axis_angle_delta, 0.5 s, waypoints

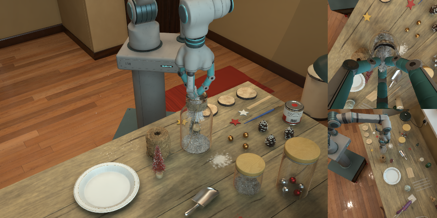R 563 312 253, -8 0 -100, 58 82 -5, 11, tips 0 -15 178, 14 8 179, -13 7 179. Camera 1519 426 889, -79 -18 -59, -20 98 -4

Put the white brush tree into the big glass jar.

position: 0.0 0.0 -0.2; rotation: 0.11 -0.95 -0.30 0.1; gripper: 0.0; thumb: 0.0 0.3 -0.1; index: -0.5 -0.3 -0.3; middle: 0.4 -0.3 -0.2
